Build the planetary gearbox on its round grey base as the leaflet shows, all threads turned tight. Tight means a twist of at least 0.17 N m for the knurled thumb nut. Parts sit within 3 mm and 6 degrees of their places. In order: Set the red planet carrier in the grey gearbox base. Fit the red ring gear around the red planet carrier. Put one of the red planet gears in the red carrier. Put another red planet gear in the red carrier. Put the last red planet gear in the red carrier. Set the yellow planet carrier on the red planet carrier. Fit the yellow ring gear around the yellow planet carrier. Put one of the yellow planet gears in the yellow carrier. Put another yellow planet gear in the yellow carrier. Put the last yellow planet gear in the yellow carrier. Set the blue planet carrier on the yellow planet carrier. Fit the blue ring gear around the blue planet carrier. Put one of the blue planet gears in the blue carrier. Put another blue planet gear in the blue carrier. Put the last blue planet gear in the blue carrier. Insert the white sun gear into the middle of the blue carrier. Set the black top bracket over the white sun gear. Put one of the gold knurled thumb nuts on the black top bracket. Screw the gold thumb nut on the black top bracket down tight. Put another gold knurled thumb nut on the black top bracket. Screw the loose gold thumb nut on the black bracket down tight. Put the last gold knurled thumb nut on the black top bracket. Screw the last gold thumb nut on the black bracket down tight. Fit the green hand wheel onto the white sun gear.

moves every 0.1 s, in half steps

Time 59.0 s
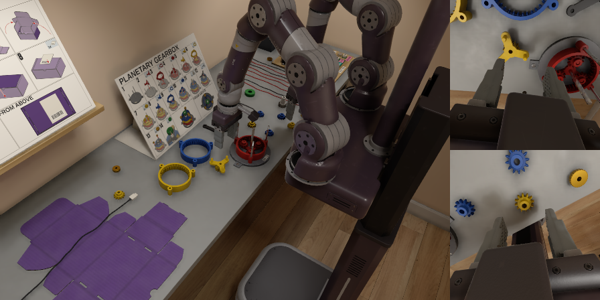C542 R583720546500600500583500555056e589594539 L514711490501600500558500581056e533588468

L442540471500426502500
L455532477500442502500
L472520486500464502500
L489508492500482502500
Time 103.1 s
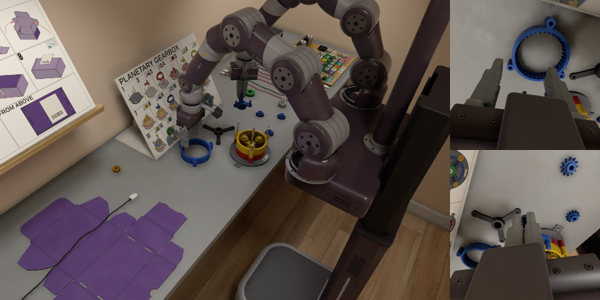C542 R530703548500600501598500518006e570592528 L488715496500600500551500586060e519601468

R510444380498422500500
R511452378498422500500
R511466378496426497500
R509480386496432497500
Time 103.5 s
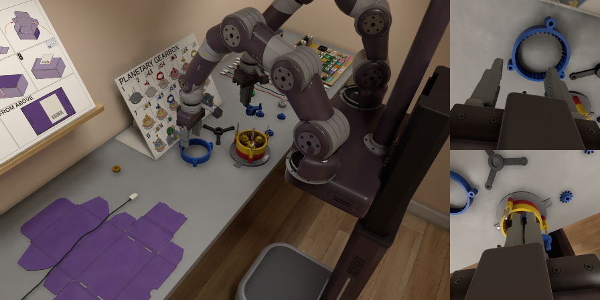C542 R531694527499600501579500561006e576582513 L488715496500600500551500586060e518601468

R507506418498452500500
R506526450498470500500
R503522480
hold
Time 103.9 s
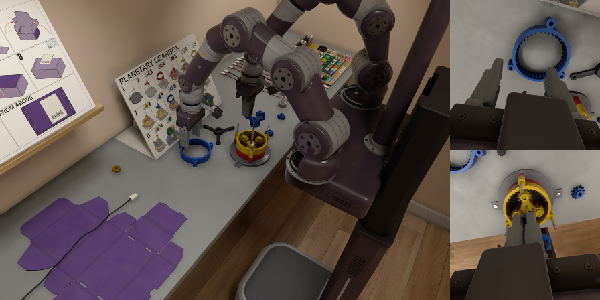C542 R532696511500600500557500582006e574583508 L487715496500600500551500586060e518601468

R502500498
hold
hold
R502504500502502500500
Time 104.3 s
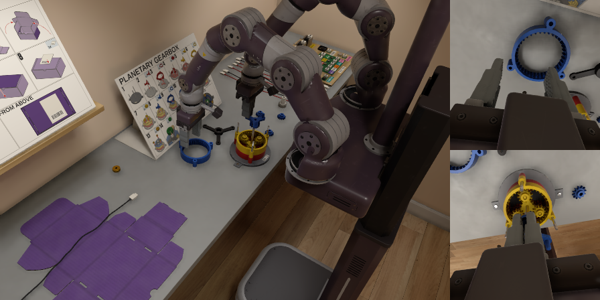C542 R532696511500600500557500582006e574583508 L488715496500600500551500586060e519601468

R502512500504504501500
R502514500
R502514500
R502514498502500502500
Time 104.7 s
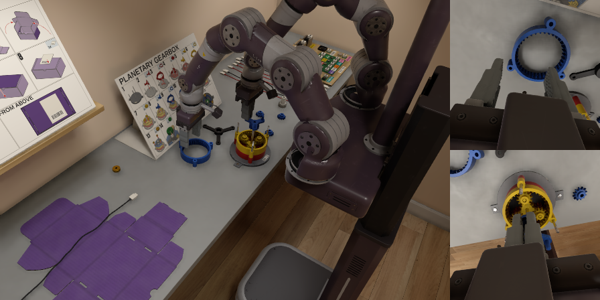C542 R532699512500600501558499581006e573585507 L487715496500600500551500586060e518601468

R504512499
hold
R502500500
hold
hold
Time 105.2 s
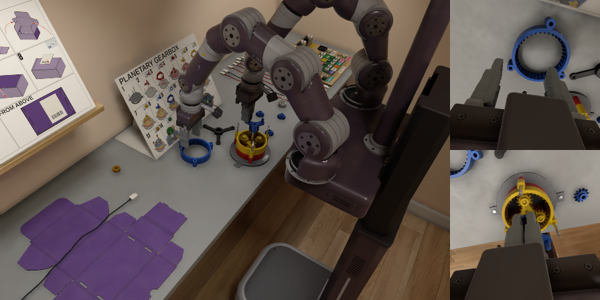C542 R532701511499600502558499581006e572586507 L487715496500600500551500586060e518601468

R502516500
R502534500500500498500
R502544500
R502544500498500500500
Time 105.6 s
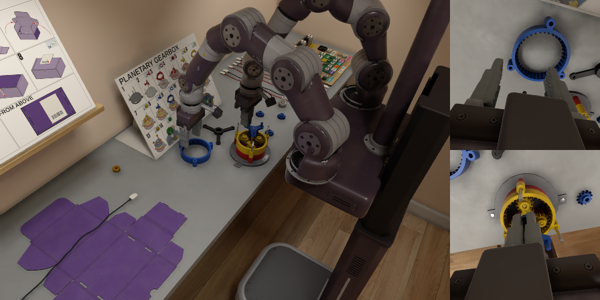C542 R532707512500600502558498581006e568590508 L487715496500600500551500586060e518601468

R502540500
R502536500
R502530498500500500500
R502522498
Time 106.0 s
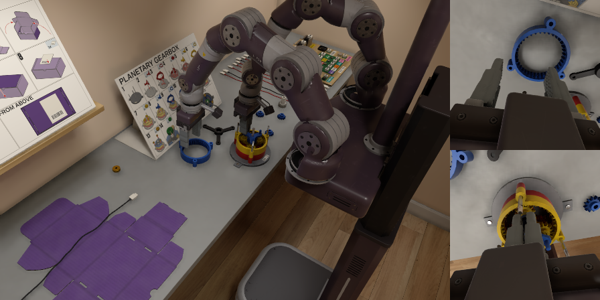C542 R532715512500600501558499581006e564595508 L488715496500600500551500586060e519601468

R502512500
hold
hold
R502500500500500500510
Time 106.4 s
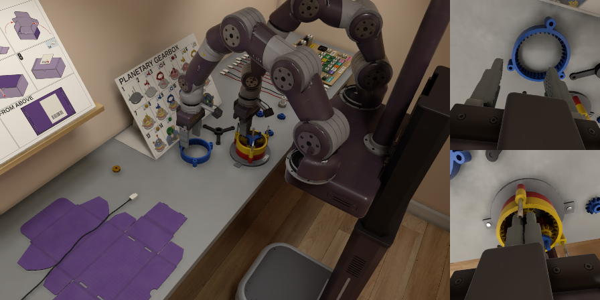C542 R532716512500600501558499581006e563597508 L488715496500600500551500586060e518601468

hold
hold
hold
R502494498
